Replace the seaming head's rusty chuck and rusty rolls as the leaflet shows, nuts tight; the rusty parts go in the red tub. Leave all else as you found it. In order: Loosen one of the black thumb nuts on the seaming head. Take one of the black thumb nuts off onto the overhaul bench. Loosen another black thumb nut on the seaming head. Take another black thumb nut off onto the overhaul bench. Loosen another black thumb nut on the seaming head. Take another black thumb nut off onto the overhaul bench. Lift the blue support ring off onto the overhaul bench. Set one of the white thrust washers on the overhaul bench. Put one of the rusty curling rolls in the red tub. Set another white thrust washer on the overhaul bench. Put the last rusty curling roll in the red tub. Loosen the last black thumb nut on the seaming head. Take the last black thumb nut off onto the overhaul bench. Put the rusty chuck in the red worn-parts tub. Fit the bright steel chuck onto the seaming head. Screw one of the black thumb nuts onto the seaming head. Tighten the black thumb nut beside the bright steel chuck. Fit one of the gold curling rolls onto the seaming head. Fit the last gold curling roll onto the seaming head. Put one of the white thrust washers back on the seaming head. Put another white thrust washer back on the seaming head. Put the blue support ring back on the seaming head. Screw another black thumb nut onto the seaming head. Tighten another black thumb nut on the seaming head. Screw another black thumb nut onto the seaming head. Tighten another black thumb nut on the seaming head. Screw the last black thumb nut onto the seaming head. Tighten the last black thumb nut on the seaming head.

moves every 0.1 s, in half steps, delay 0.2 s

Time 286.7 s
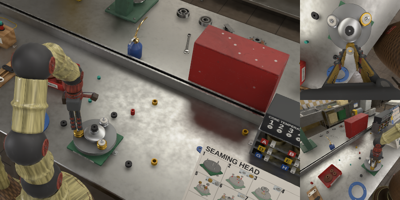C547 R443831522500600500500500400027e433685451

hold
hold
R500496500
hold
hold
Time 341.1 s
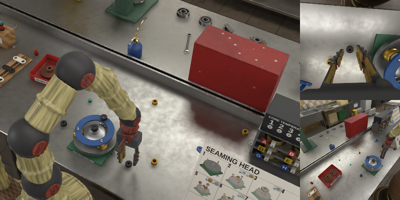C547 R498854494500600500408500539046e461695457

R499518497
R500510496
hold
hold
hold
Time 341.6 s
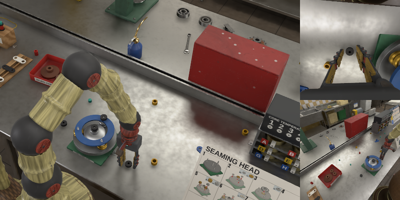C547 R498859494500600500408500539046e463698459

R501498498500498500473
hold
hold
R499496497
hold
hold
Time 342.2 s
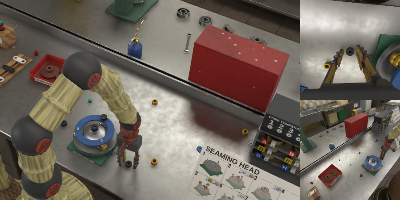C547 R498859494500600500408500539045e464698459

hold
hold
hold
hold
hold
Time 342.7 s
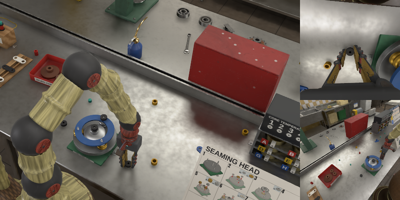C547 R498859494500600500408500539028e463698459

hold
R501478498500494500500
R501458498500484500500
R501436498502456501500
R497430497502430501500
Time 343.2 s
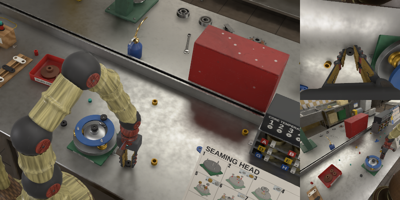C547 R499855494500600500406500534027e461695457

R499424497500410500500
R501422498498404499500
R503420499500402500500
R498422499500402500500
R491430501500400500500
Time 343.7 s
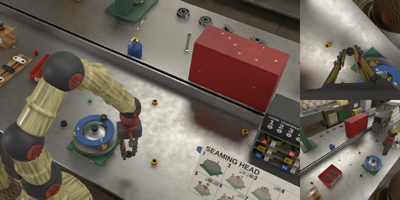C547 R498837494500600501407501463027e451687446

R481440505500400500500
R461460511499402502500
R446478517500402500500
R432492519500402500500
R427496521500402500500
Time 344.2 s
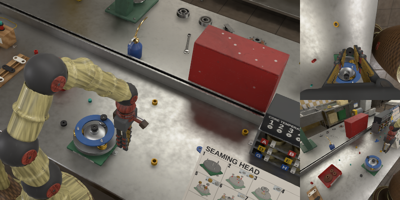C547 R491825496500600500467500406027e442683439

R425496522501402503500
R427498521501402503500
R432498520501404503500
R437500518501410503500
R454508512501428503500
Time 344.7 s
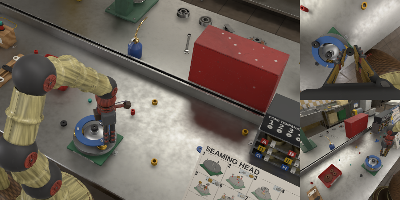C547 R473824502501600500549499413027e436682437

R477516504501450503500
R494522500501474503500
R499520497
hold
R500502496
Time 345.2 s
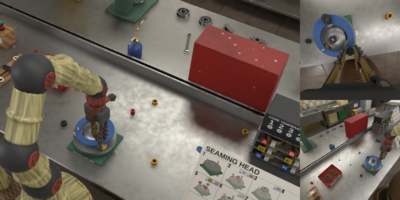C547 R467829504500600500579500439027e437683440

hold
hold
hold
hold
hold
hold
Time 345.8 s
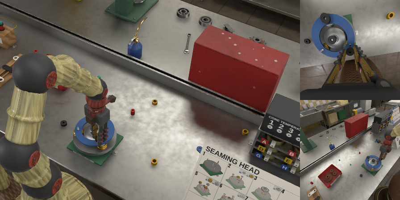C547 R467829504500600500579500438027e437683440

R502498501
R505498504
R509500506
R510500506
R509502506
R508500507
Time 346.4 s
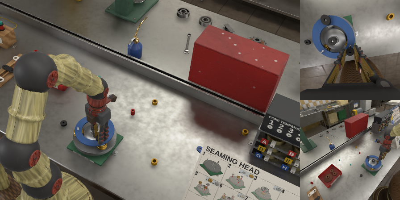C547 R468829505500600500579500438027e438683441

R505500504
R504500501
R501502498
hold
R500500496
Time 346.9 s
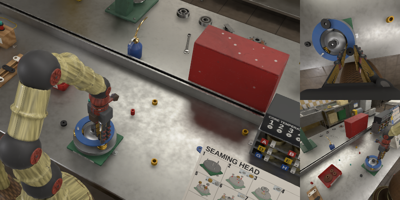C547 R470830507500600500579500438027e439684444

hold
hold
hold
R501498498
R501500498
R499502497
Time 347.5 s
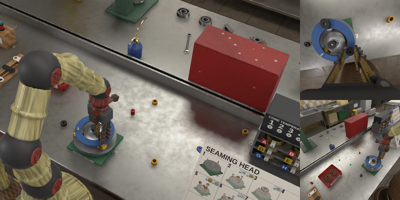C547 R470831507500600500579500438027e439684444

R499504497
R499504497
R501504498
hold
hold
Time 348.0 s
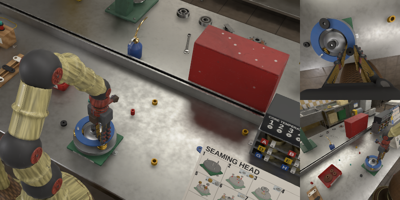C547 R470833507500600500579500438027e440685445

hold
R501500498
R501502498
R501504498
R501504498500508500500
R501502498500546500500
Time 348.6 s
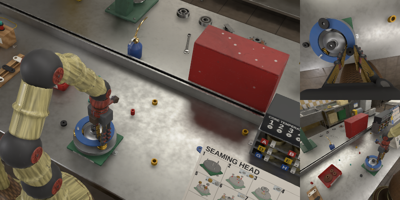C547 R470834507500600500579500438027e440685446

R501502498500590500500
R499502497500616500500
R499502497500622500500
R499502497500622500500
R498502499500622500500
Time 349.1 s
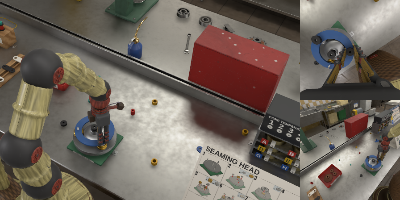C547 R470834507500600500530500404027e440685446

R498502499500622500500
R498502499500622500500
R498502499500624500500
R498502499499624502500
R498502499499622502500
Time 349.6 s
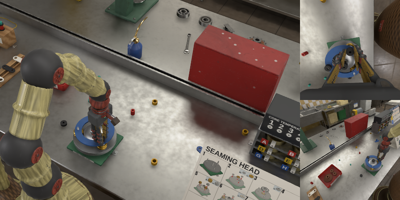C547 R470834507500600500432500426027e440685446

R498502499500622500500
R498502499502622501500
R500502500502622501500
R500502500502622501500
R500502500502624501500
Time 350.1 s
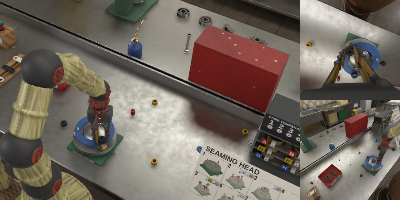C547 R470834506500600500402500522027e440685447

R500502500502624501500
R500502500502622501500
R500502500502622501500
R500500500500622500500
R500500500500624500500
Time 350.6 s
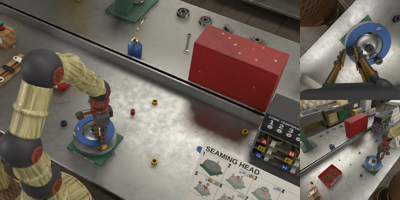C547 R470834507500600500480500598027e440685447

R500500500502624501500
R500500500502622501500
R500500500500622500500
R500500500500622500500
R500500500500622500500
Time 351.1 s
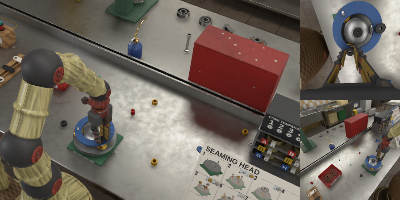C547 R470834507500600500575500566027e440685447

R501500498500622500500
R501500498500616500500
R501500498500578500500
hold
hold
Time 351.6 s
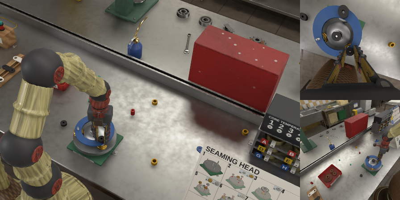C547 R470834507500600500598500482027e440685447

hold
R501500498502500501510
hold
hold
R501500498500500500500
hold
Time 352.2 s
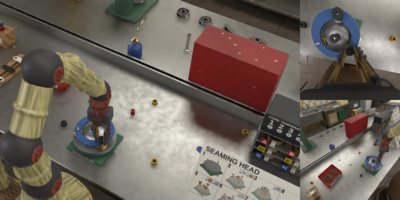C547 R470834507500600500597500476032e441685447

hold
R498496495500476500500
R499496497500432500500
R499498497500394500500
R501498498500380500500
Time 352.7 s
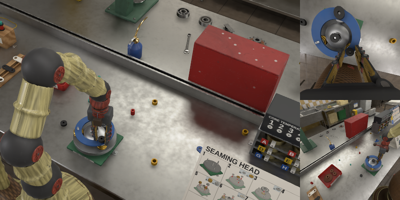C547 R470834507500600500599500486037e440685447

R500498496502378501500
R501496498502380501500
R500496496500380500500
R501496498500380500500
R499498497500378500500
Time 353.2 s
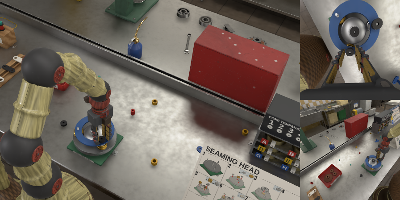C547 R470834507500600500563500577037e440685447

R501498498502378501500
R500498496502378501500
R501496496500380500500
R501496496501380498500
R501498498500380500500
